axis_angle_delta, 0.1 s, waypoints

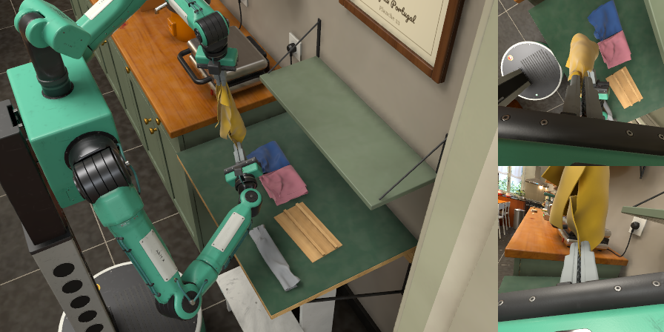R 516 -45 230, 28 94 20, 85 -34 40, 2. L 495 -13 485, 12 17 -98, 79 -62 -1, 4. Base. Camera 25 -1251 1504, 28 63 -72, 89 -45 -5

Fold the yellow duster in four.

right position: -0.1 -1.0 0.7; rotation: -0.36 0.84 0.40 5.1; gripper: 0.2
left position: 0.0 0.3 -0.1; rotation: 0.04 -0.09 -0.99 6.5; gripper: 0.0
base: 0.0 0.0 0.0
